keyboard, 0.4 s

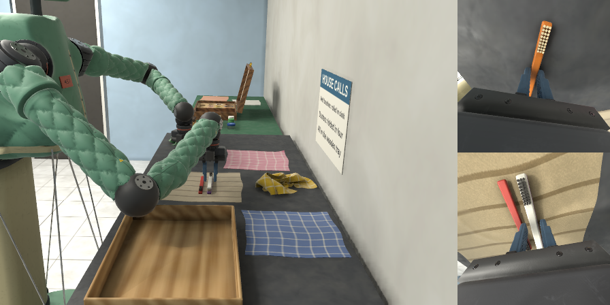R -59 549 1460, 0 100 -7, 100 0 0, 27. L -189 567 1770, 0 100 1, 90 0 -43, 14. Base. Camera 1431, 1 29 96, 100 -2 0

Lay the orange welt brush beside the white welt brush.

R> r6 x1 L> r7 s1 q1 x6
